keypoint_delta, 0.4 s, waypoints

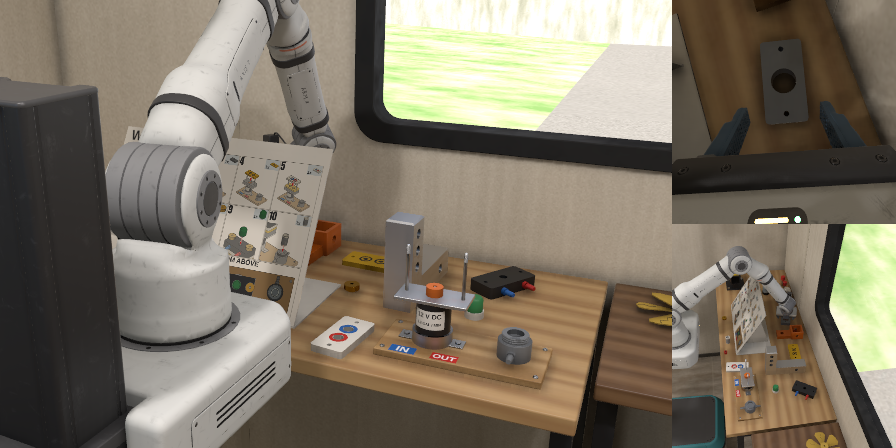R -135 505 1472, -43 84 33, 61 0 80, 76. Base. Camera 566, 0 33 94, 100 -1 0

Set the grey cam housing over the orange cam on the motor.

R471541527500499496497501497
